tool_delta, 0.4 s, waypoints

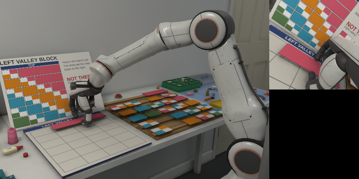R -222 466 1029, -6 100 0, -62 -4 78, 27, tips 23 33 156, 24 98 156, 9 63 92, -14 59 82, -31 59 74. Base. Camera 479, 1 30 96, 100 -2 0

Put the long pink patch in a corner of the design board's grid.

R500500503500500500501t500499501i500501500m500500501r500500500l500500500
